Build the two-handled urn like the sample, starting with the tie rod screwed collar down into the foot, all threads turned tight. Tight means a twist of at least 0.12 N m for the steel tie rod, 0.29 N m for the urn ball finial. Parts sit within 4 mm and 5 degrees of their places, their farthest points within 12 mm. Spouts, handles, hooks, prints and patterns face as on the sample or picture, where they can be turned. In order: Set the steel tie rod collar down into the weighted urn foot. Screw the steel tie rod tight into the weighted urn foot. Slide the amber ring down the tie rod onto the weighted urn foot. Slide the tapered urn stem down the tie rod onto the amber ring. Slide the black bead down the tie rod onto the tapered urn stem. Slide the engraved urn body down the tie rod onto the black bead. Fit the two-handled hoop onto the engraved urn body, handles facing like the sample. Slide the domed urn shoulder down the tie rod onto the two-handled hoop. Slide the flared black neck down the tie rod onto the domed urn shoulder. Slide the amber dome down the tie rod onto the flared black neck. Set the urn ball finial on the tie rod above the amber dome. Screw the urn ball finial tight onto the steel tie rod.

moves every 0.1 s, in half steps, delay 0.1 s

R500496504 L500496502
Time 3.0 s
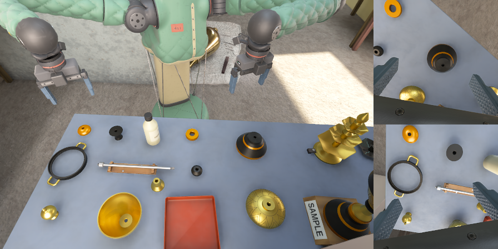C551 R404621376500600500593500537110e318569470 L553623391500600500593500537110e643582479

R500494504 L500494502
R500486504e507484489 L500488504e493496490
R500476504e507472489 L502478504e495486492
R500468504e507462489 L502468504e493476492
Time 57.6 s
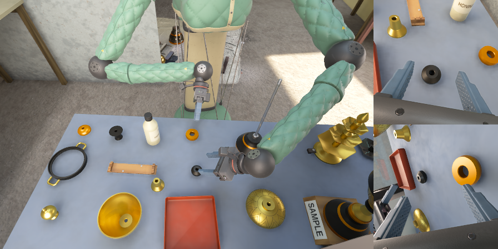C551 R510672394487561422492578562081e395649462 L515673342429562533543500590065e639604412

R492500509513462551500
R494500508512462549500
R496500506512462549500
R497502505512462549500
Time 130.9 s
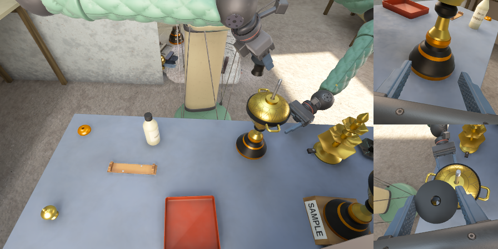C551 R558588382556579524540500408060e404546401 L600674388414531460458499591073e719599498

R504498501500502500500
hold
hold
hold
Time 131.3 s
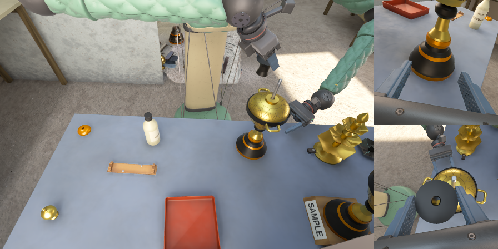C551 R560588381556579523538500408060e406545399 L599674388414531460458500591073e719600498

hold
R494498502
R492498503 L496496501
hold
hold
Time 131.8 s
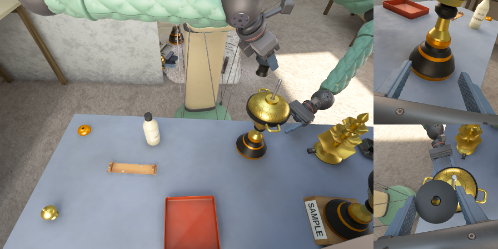C551 R560589381556580523538500408060e406546400 L599674388414531460458499591073e719600498

hold
L498498501
R508498497
R531498492
R553496487
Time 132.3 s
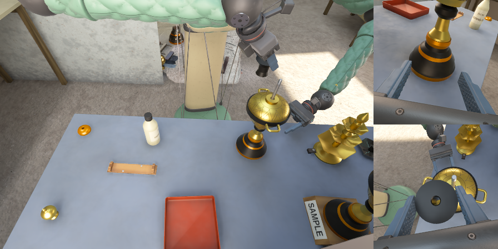C551 R560588381556580523538500408060e407546399 L599674388414531460458500591073e719600497

R561496482
R554500484
R529506492e534506482
R508512499
